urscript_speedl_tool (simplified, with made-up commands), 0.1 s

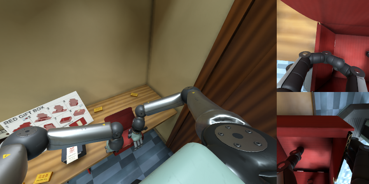R -38 751 299, -17 98 -5, 56 5 -83, 94, tips 0 -58 146, 23 54 147, 0 54 147, -23 54 147. L -177 722 266, -28 91 29, 85 9 51, 26, tips 0 20 139, 23 22 97, 0 -24 147, -23 -23 146. Base. Camera 1548, 0 66 75, 100 0 0

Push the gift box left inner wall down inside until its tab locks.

right: speedl(in_tool([-0.003, 0.005, -0.003, 0.00, 0.00, 0.00]), a=5)
right: rq_move(66)
right: set_thumb([0.000, 0.000, 0.000])
right: set_index([0.000, 0.000, 0.000])
right: set_middle([0.000, 0.000, 0.000])
right: set_ring([0.000, 0.000, 0.000])
left: speedl(in_tool([0.000, 0.000, 0.000, 0.00, 0.00, 0.00]), a=5)
left: rq_move(206)
left: set_thumb([0.000, -0.010, 0.000])
left: set_index([0.000, 0.000, 0.000])
left: set_middle([0.000, 0.000, 0.000])
left: set_ring([0.000, 0.000, 0.000])
set_base([0.000, 0.000, 0.00])
